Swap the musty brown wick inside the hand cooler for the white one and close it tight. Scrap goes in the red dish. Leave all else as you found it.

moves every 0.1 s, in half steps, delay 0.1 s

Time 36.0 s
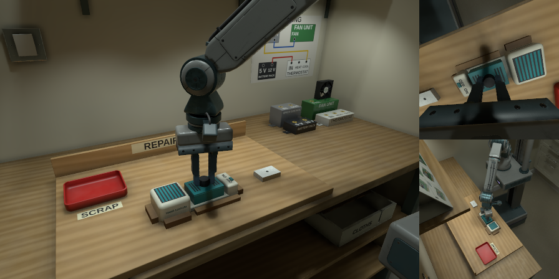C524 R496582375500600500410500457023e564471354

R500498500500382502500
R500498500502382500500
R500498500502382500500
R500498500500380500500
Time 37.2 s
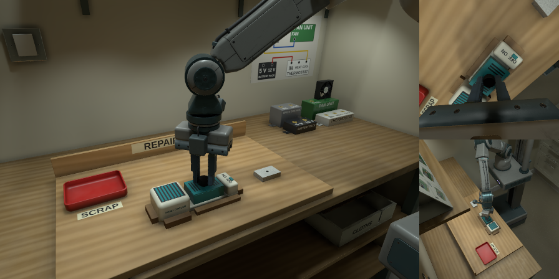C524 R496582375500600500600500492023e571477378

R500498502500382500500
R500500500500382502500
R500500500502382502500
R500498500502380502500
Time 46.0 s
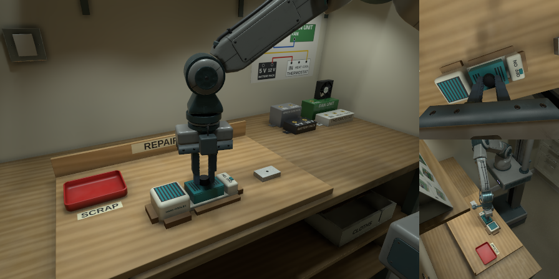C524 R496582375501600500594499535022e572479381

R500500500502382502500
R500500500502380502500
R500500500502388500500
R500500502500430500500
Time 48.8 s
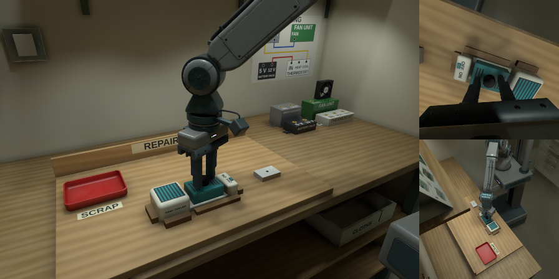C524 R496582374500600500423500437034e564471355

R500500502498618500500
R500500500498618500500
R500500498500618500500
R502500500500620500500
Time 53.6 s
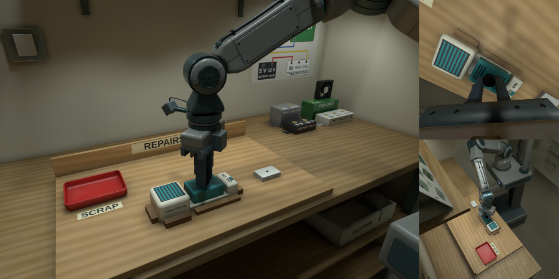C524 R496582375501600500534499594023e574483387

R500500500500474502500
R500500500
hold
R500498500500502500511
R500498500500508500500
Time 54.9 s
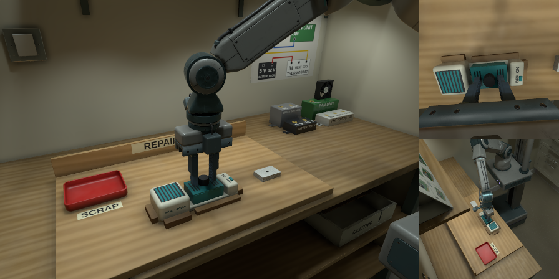C524 R496582374500600500593500537034e572479381

R500500500500618500500
R500498500500618500500
R500498498498618500500
R500500500498618500500
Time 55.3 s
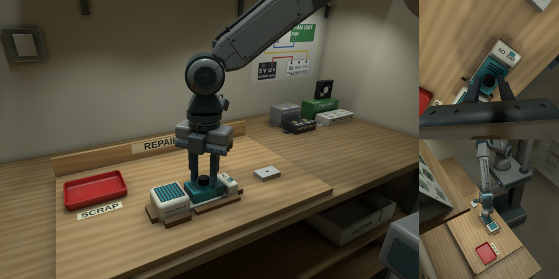C524 R496582375500600500588500453034e570475373

R500500500498620498500
R500500500498620500500
R502500500498618500500
R502500500498618500500
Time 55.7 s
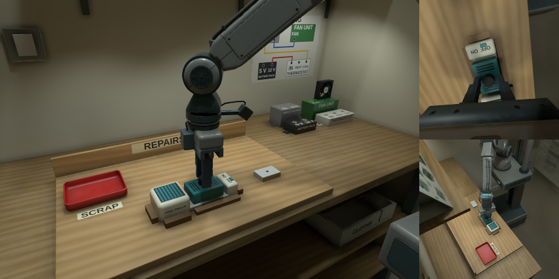C524 R496582375500600500509500400034e567472363

R500500500500618500500
R500500500500618500500
R502500500498618500500
R500500500498618500500
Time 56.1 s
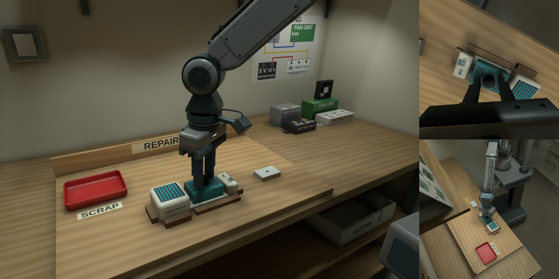C524 R496582375500600500430500429034e565471355

R500500500498618500500
R500500500498620500500
R502500500500620500500
R502500500500618498500
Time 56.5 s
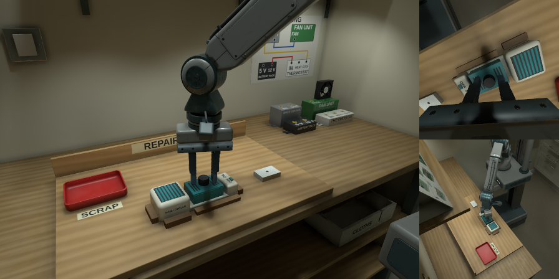C524 R496582375500600500400500508034e562471347

R500500500498618500500
R500500500498618500500
R502500500500618500500
R500500500500618500500
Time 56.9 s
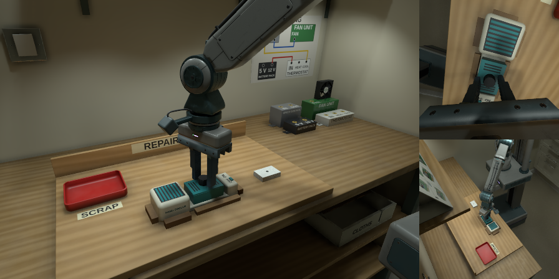C524 R496582375500600499442501581034e559473339

R500500500500618500500
R502500500500618500500
R502500500500612500500
R500500500500572500500
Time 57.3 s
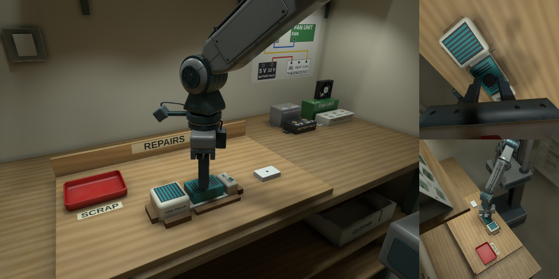C524 R496582375500600500514500599034e557475333

hold
hold
hold
R500500500500492500466
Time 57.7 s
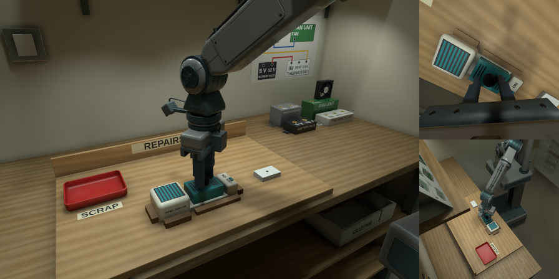C524 R496582375500600500544500590034e556476331

R500500500500480500500
R502500500500442500500
R500500500500404500500
R500498500500386500500
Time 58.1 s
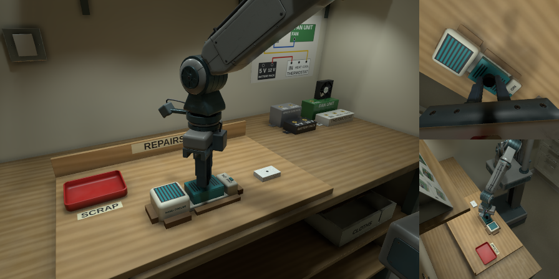C524 R496582375500600500516500599023e558475334

R500498500500382500500
R500498500500380500500
R500498500500380500500
R500498500502382500500
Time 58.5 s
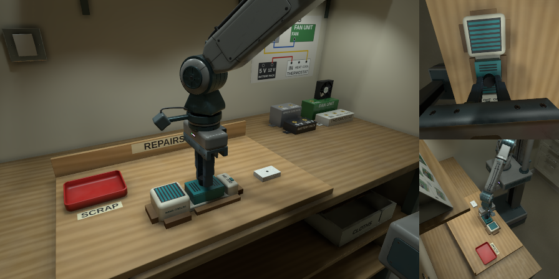C524 R496582375500600500435500576023e560472342

R500498500500382500500
R500498498500382500500
R500498500500380500500
R500498500500380500500
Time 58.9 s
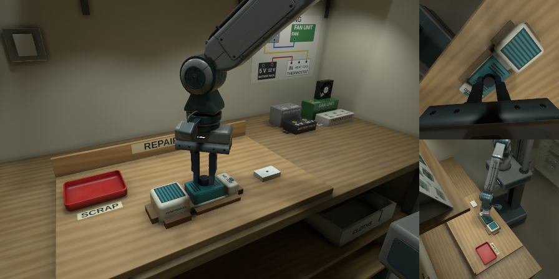C524 R496582375500600500400500500023e563471350

R500498500500382500500
R500498500500382502500
R500498500500382502500
R500498500500382500500
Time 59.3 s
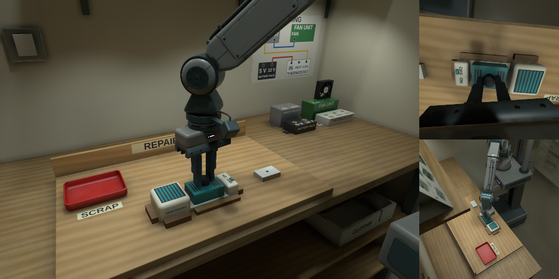C524 R496582375500600500436500423023e566471358

R500498500500382500500
R500498500500380500500
R502498500502380502500
R500498500500382502500
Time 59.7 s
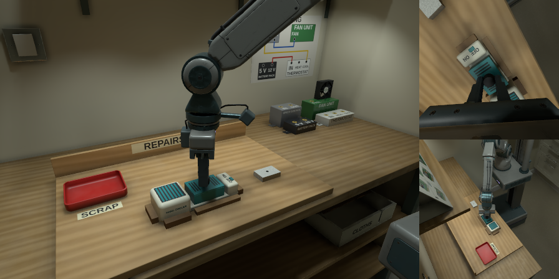C524 R496582375501600500518500402023e568473366

R500498500500382500500
R500498500502382500500
R500498500502380502500
R500498500500380502500
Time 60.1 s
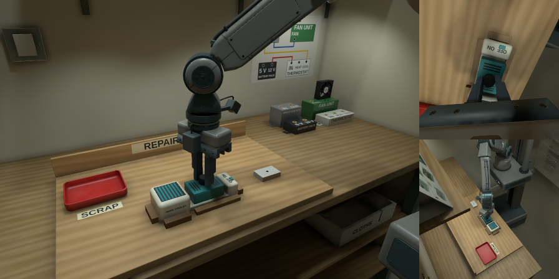C524 R496582374500600500587500450023e570475374

R500498502500382500500
R500498502502382500500
R500498502502382502500
R500498500500382502500
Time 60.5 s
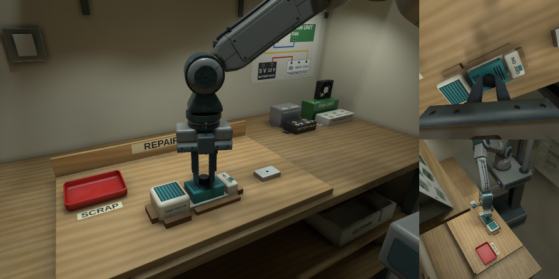C524 R496582375501600500594499535023e572479382

R500500500500382502500
R500502500502380500500
R500500500502388500500
R500494500500430500500
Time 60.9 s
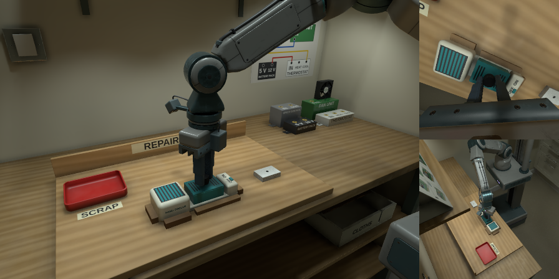C524 R496582375500600500534500594023e574484389

R500490500500474500500
hold
hold
hold
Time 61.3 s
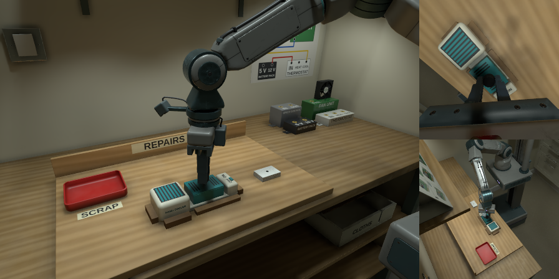C524 R496580375500600500514500599023e575484390

R502490500
R502480502500506500500
R503476514500538500500
R504480528498574500500
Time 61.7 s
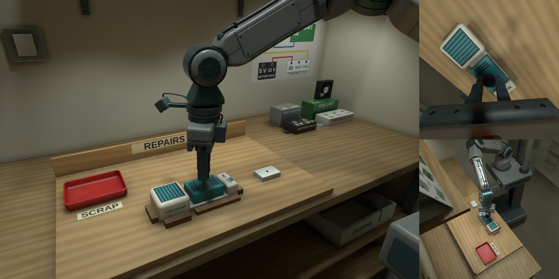C524 R496577376500600500525500597023e576482389

R507488540498600500500e510482493
R509498550500612500500
R510508555500618500500
R509514554498620500500
